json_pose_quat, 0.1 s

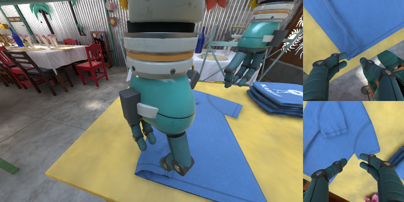R 491 -258 926, 1 1 -100, 43 -90 -1, 30, tips 0 -24 145, 12 23 147, -12 23 147. L 295 -7 880, -1 0 -100, -78 -62 1, 30, tips 0 24 145, 12 -23 147, -12 -23 146. Base. Head 0 35. Camera 196 0 1057, 82 0 -57, 0 -100 0
{"right": {"position": [0.491, -0.258, 0.926], "rotation": [0.006, -0.975, -0.221, -0.005], "gripper": 0.030, "thumb": [0.000, -0.024, 0.145], "index": [0.012, 0.023, 0.147], "middle": [-0.012, 0.023, 0.147]}, "left": {"position": [0.295, -0.007, 0.880], "rotation": [0.002, 0.901, -0.434, -0.004], "gripper": 0.030, "thumb": [0.000, 0.024, 0.145], "index": [0.012, -0.023, 0.147], "middle": [-0.012, -0.023, 0.146]}, "base": [0.000, 0.000, 0.000], "head": [0.000, 0.609]}

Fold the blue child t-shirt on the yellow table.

{"right": {"position": [0.495, -0.271, 0.919], "rotation": [0.006, -0.990, -0.144, -0.005]}, "left": {"position": [0.293, -0.030, 0.880], "rotation": [0.002, 0.915, -0.404, -0.004], "middle": [-0.012, -0.024, 0.146]}}
